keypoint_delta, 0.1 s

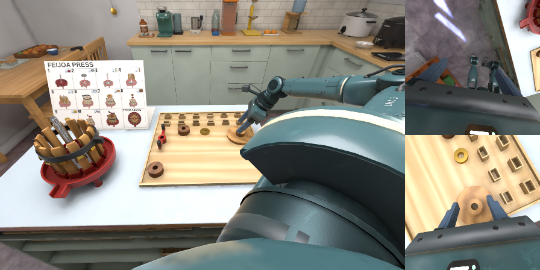R 160 442 571, -48 87 12, 24 0 97, 64. L -438 168 -9, 0 100 0, 65 0 76, 110. Base. Head -50 41. Camera 510, 0 66 75, 100 0 0

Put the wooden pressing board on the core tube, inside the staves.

R500514501500499500502500500 L500500500 E501500
